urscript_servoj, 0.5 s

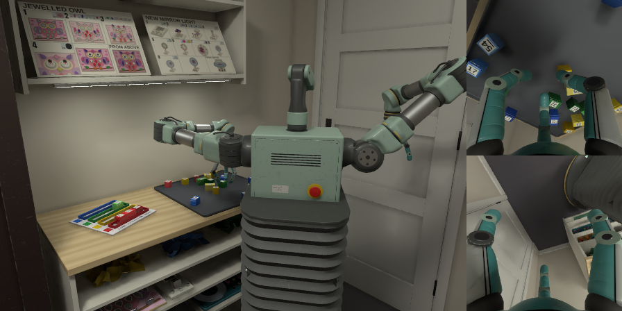R joints -8 133 10 122 -75 81 98, 347 -363 237, 0 0 -100, 0 100 0, 142, tips 0 -82 147, 71 41 147, -71 41 147. L joints 101 65 -103 120 -120 103 148, 408 329 82, 0 1 -100, -57 82 0, 46, tips 0 31 147, 27 -16 147, -27 -15 147. Torso joints 289. Base. Camera -1050 -6 584, 95 19 -25, 20 -98 -1
servoj([-0.1397, 2.3236, 0.1676, 2.1230, -1.3151, 1.4100, 1.7103]) # right
rq_move(0) # right
set_thumb([0.000, -0.082, 0.147]) # right
set_index([0.071, 0.041, 0.147]) # right
set_middle([-0.071, 0.041, 0.147]) # right
servoj([1.7638, 1.1353, -1.7952, 2.0991, -2.0953, 1.7991, 2.5745]) # left
rq_move(172) # left
set_thumb([0.000, 0.031, 0.147]) # left
set_index([0.027, -0.016, 0.147]) # left
set_middle([-0.027, -0.015, 0.147]) # left
set_torso([0.289])
set_base([0.000, 0.000, 0.0000])

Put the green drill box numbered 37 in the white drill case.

servoj([-0.1351, 2.3229, 0.1666, 2.1253, -1.3148, 1.4111, 1.7106]) # right
servoj([1.6794, 0.7925, -1.7468, 1.9033, -2.0724, 1.7393, 2.5849]) # left
set_middle([-0.027, -0.016, 0.147]) # left
set_base([0.000, 0.000, -0.0001])
